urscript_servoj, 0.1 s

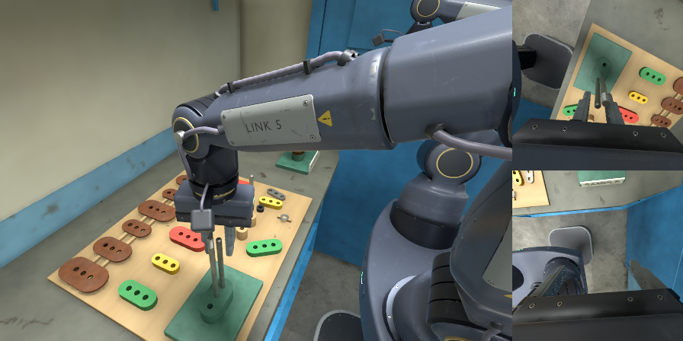R joints -3 -30 -3 113 -22 97 -2, 199 -320 289, 0 0 -100, 0 -100 0, 110. L joints -2 15 2 100 -22 68 -58, 429 248 171, 0 0 -100, 94 33 0, 24. Torso joints 500. Base. Camera 250 502 534, 34 -76 -56, -91 -42 2
servoj([-0.0571, -0.5315, -0.0449, 1.9697, -0.3758, 1.7013, -0.0305]) # right
rq_move(0) # right
servoj([-0.0340, 0.2542, 0.0332, 1.7458, -0.3862, 1.1937, -1.0140]) # left
rq_move(199) # left
set_torso([0.500])
set_base([0.000, 0.000, 0.0000])

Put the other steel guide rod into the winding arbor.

servoj([-0.0430, 0.2437, 0.0392, 1.7262, -0.3820, 1.2270, -1.0164]) # left
set_base([0.000, 0.000, -0.0001])
